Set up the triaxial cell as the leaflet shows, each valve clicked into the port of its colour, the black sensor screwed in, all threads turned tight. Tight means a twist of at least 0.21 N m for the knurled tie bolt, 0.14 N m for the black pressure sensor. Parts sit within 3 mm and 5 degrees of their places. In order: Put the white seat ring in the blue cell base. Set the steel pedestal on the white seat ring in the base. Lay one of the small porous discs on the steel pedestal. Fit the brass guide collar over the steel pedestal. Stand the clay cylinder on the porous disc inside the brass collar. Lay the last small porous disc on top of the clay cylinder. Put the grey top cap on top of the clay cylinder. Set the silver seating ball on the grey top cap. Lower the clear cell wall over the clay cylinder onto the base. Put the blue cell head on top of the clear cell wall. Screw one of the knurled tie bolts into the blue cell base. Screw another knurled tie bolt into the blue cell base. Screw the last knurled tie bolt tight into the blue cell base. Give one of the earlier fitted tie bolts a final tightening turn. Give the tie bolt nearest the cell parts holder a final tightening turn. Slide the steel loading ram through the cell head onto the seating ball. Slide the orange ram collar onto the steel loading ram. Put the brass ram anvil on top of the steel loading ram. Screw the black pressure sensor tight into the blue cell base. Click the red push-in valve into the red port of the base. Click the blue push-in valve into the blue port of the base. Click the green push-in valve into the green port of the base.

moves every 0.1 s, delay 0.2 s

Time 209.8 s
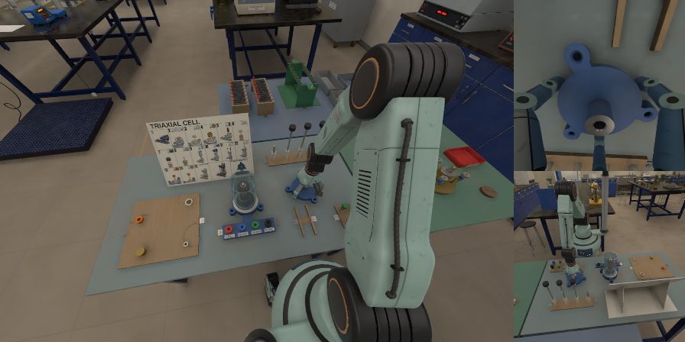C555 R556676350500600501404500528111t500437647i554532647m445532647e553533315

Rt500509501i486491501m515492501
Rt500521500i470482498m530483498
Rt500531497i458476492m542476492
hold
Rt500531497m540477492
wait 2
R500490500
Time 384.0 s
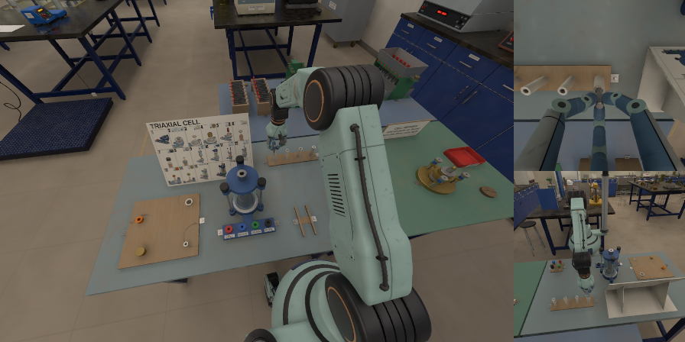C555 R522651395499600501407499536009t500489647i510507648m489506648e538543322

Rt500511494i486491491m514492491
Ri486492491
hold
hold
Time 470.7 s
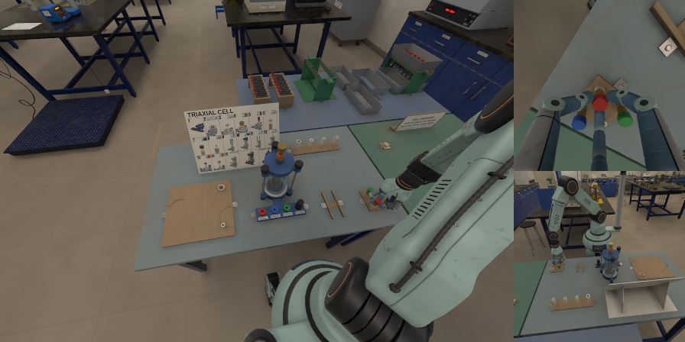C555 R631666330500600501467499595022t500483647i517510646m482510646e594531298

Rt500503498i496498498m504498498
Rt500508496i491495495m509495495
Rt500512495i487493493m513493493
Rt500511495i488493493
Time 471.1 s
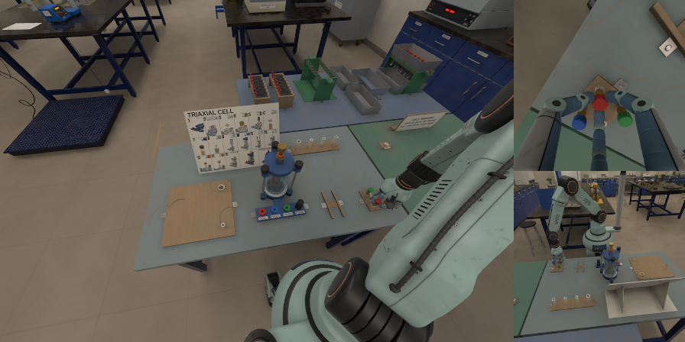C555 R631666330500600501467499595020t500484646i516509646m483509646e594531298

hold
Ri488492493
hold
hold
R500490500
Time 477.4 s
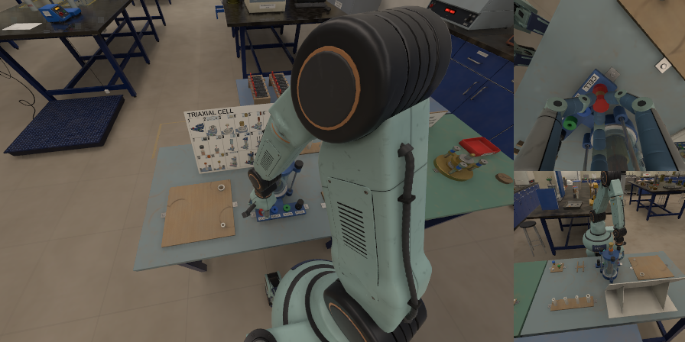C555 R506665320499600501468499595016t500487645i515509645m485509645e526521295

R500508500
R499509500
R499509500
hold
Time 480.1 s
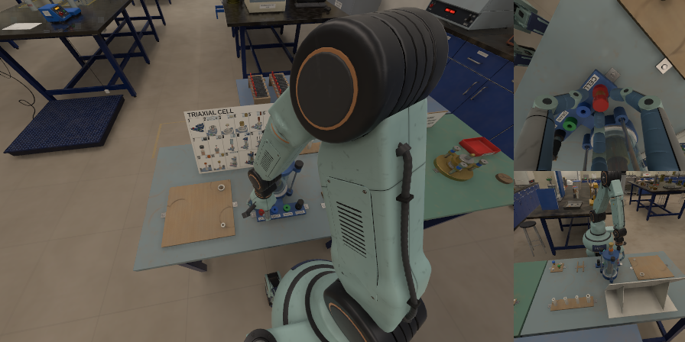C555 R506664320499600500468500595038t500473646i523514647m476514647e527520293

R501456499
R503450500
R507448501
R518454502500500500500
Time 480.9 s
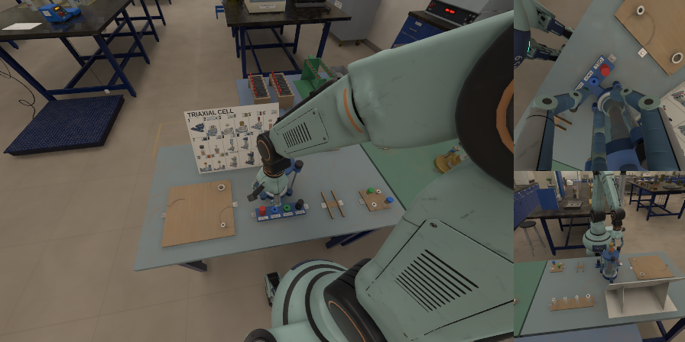C555 R516630321499600501467499595038t500473646i523514647m476513647e547506265

R553511505
R553513504
R553514504
R554514504
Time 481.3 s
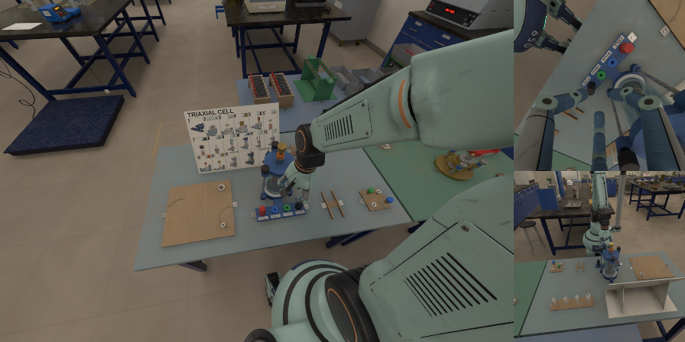C555 R539632323498600501467499595038t500473646i523514647m476513647e550505265

R553514505
R552514505
R553514504500500499500
R554514504
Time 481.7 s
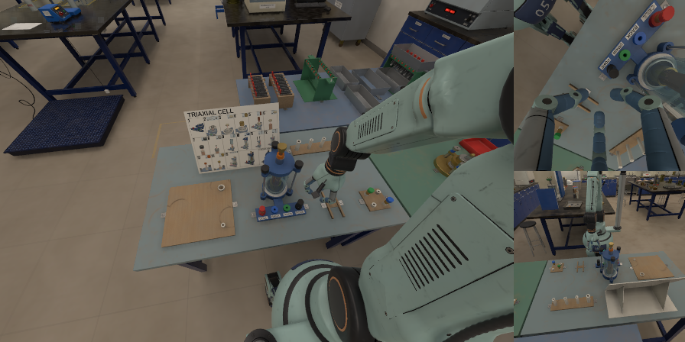C555 R562638325499600501467499595038t500473646i523514647m476513647e554507272

R553514505
R554515505501500499500
R553515505
R553514505
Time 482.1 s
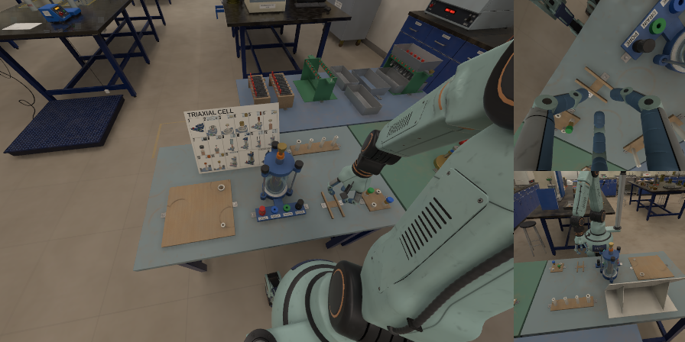C555 R585643327499600501467499595038t500473646i523514647m476513647e564511282

R554514505
R553514504
R553514504
R553514505
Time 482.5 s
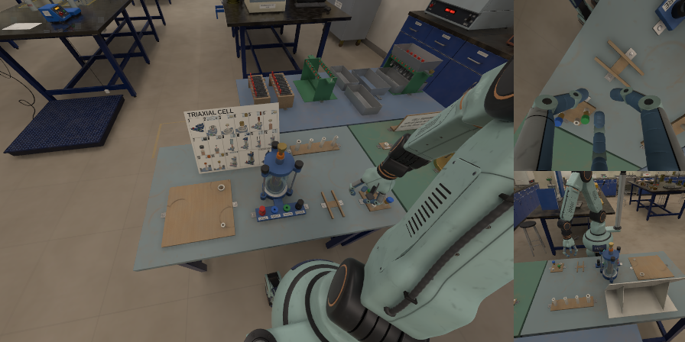C555 R608649329499600501467498595038t500473646i523514647m476513647e577518289

R553515505
R550515504
R547515504
R534513503
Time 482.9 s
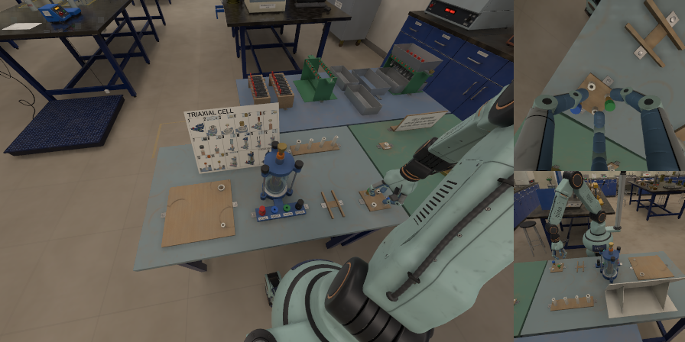C555 R631655331499600501467499595038t500473646i523514647m476513647e592527294

R520510501
R509506501
hold
R500501500
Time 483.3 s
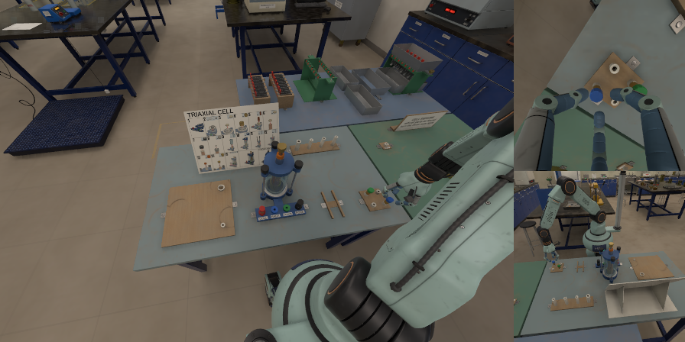C555 R644660332499600501467499594038t500473646i523514647m476513647e599533296

hold
R500501500
R500506500
R500512499
R501515499
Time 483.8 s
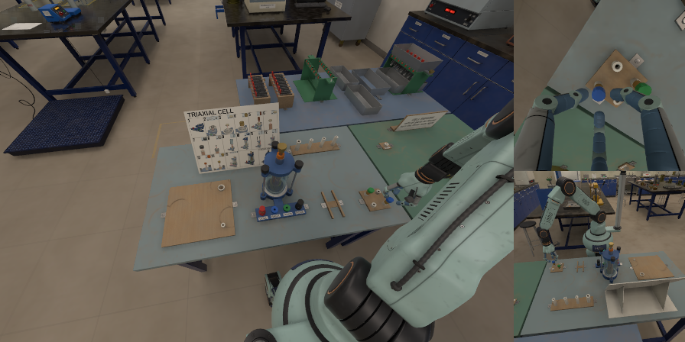C555 R644660332500600501467499595038t500473646i523514647m476513647e599533296

R501514499
R500508500
hold
R500500500
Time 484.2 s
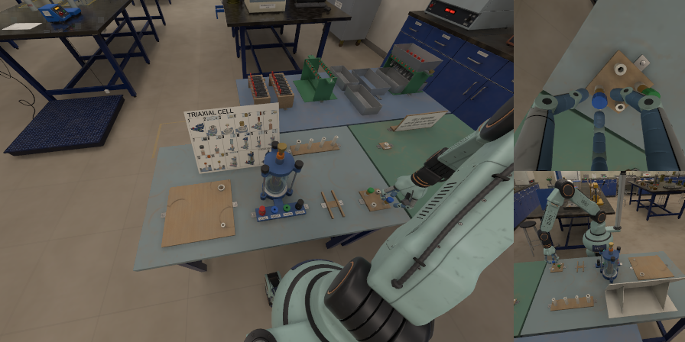C555 R645666332500600501467499595038t500473646i523514647m476513647e601536298

hold
Rt500505500i496497500m504498500
hold
Rt500505500i495497500m504498500
Rt500505500i495497500m504497500
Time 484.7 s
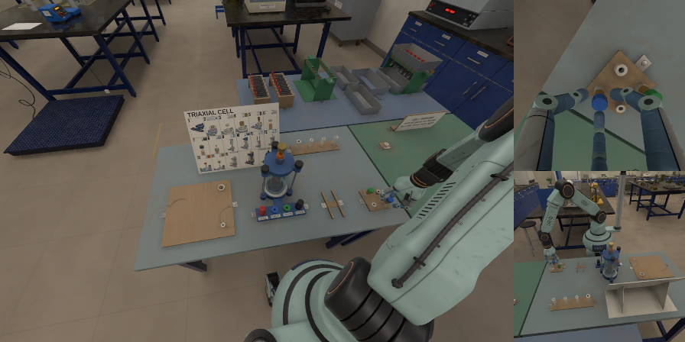C555 R645666332500600501467499595034t500476646i521512647m478513647e601536298

Rt500505500i495497500m504497500
Rt500505500i495497500m504497500
Rt500505500i495497500m505498500
Rt500502499i496498498m504498498
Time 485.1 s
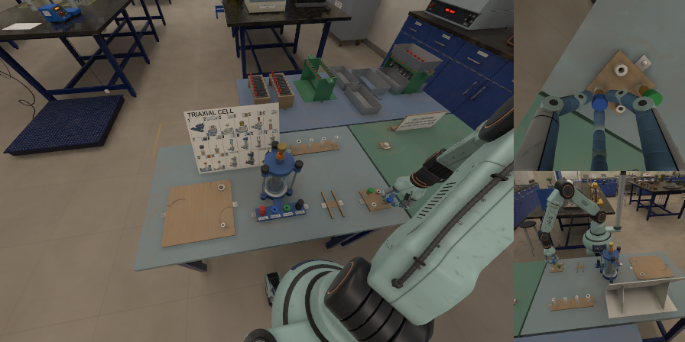C555 R645666332500600501467499595022t500482647i516509647m482510647e601536298

Rt500506497i491495495m509495495
Rt500510494i486492491m514492492
Ri486492492
hold
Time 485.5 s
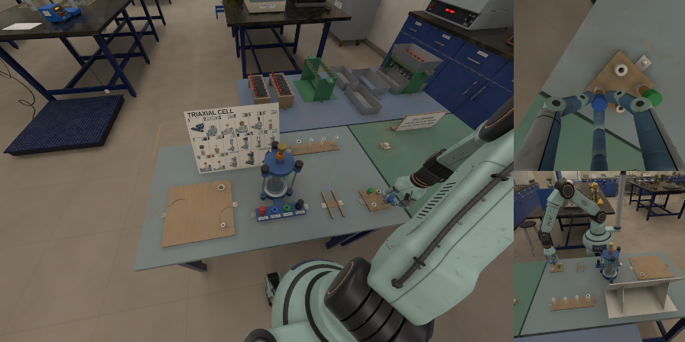C555 R645666332500600501467499595019t500483647i515508647m484509647e601536298

hold
R500492500
R499483500
R496481498
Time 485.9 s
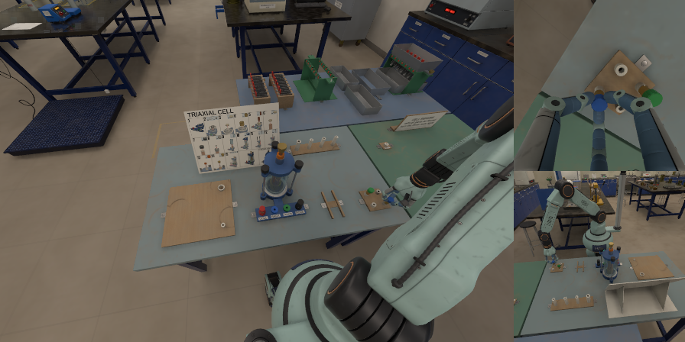C555 R645666332500600501467499595019t500483646i514508646m484508646e601535297

R490484496
R478487492
R465490488
R455492484500501500500
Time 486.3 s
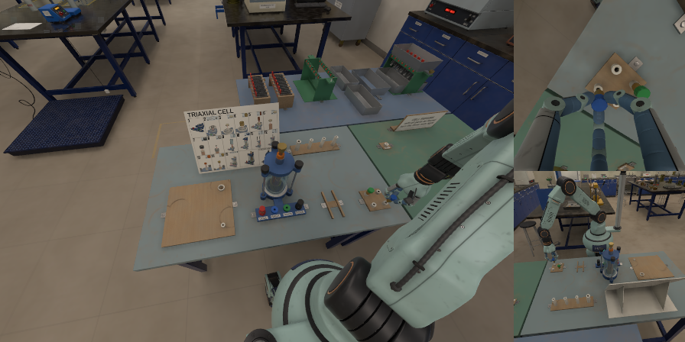C555 R641659331500600501467499595019t500483646i514508646m484508646e595529294

R451494483
R450496483499501500500
R450496482
R450496483500501501500
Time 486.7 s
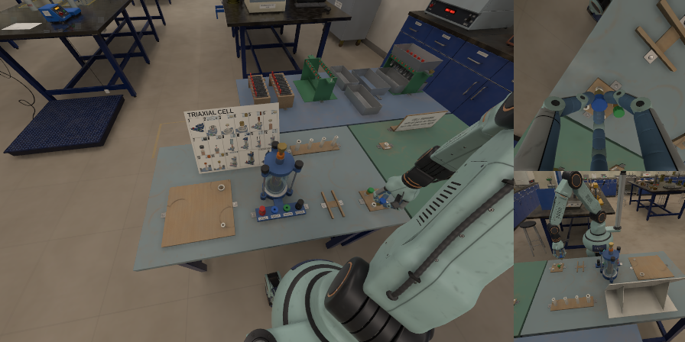C555 R622656324501600502469499595019t500483646i514508646m484508646e583520290

R450496485500501501500
R450496488
R450496491499501501500
R448495493
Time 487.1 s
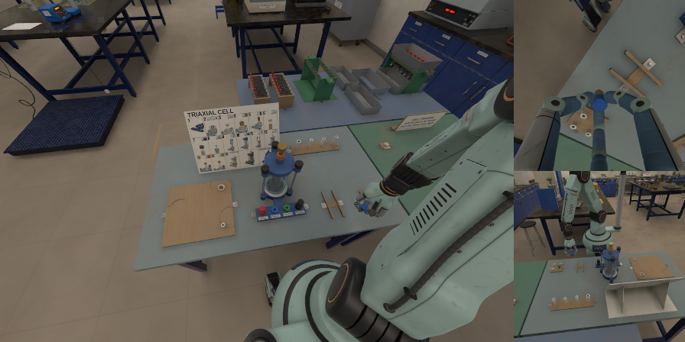C555 R600654317501600501470499595019t500483646i514508646m484508646e571514285

R448495496500501501500
R449496499500501501500
R448496502500501501500
R448496505499501501500
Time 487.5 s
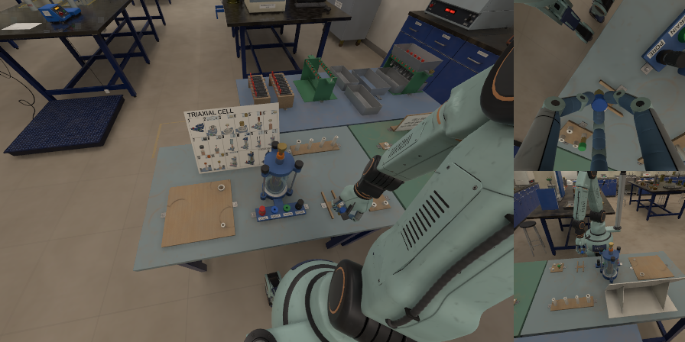C555 R577652314501600501471499596019t500483646i514508646m484508646e559510280

R448496507500501501500
R448496509500501501500
R449496511500501501500t500509496m514494493
R448497512500501501500
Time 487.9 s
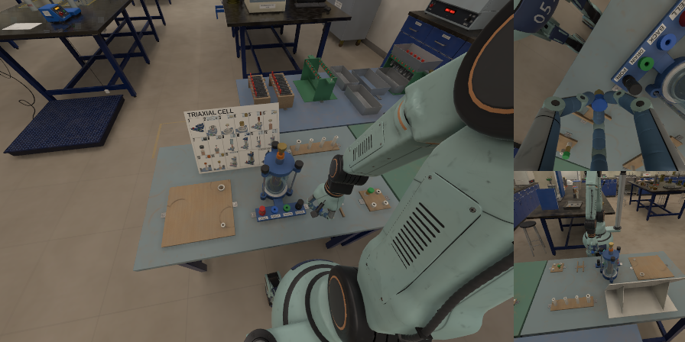C555 R554651316500600501473499596019t500483646i514508646m484508646e551509278

R448498512500501501500
R450503512500501501500
R455510511500501501500
R469515509
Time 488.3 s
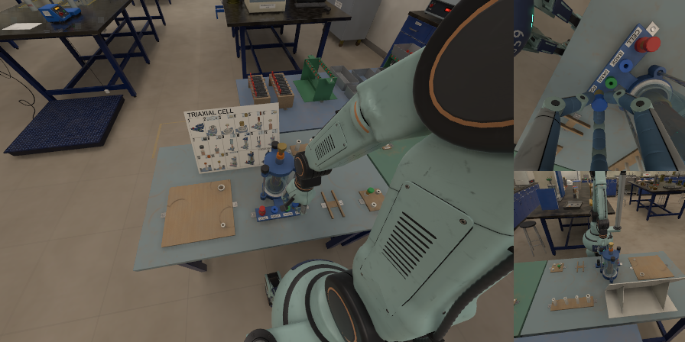C555 R531650320500600501474499597019t500483646i515508646m484509646e542511281

R483518505
R494515502
R499510502
R500504501
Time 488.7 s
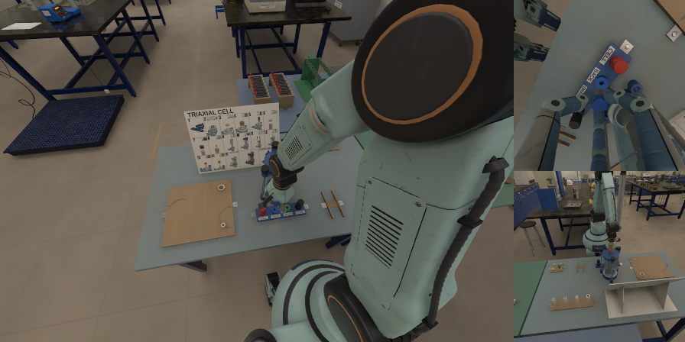C555 R520656323500600500475500597019t500483646i515508646m484509646e536515289

hold
hold
hold
R500501500
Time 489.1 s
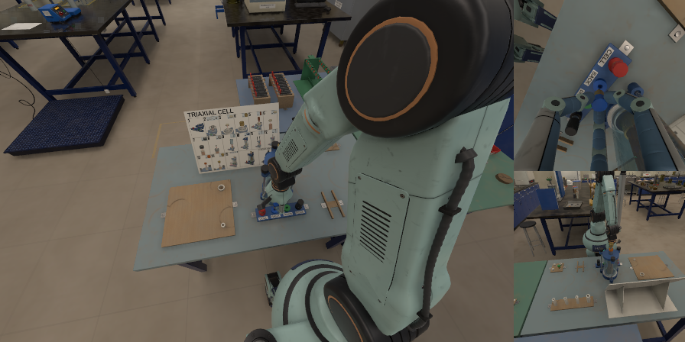C555 R520658323499600501475499597019t500483646i515508646m484509646e536516290

R499502500
R499503500
R499503500
R499504500
R499504500
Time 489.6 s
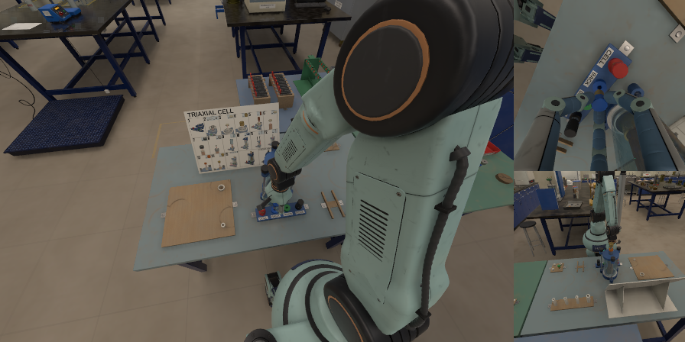C555 R519659323499600501475499597019t500483646i515508646m484509646e535517291

R500504500
R500504500
R500504500
R500504500
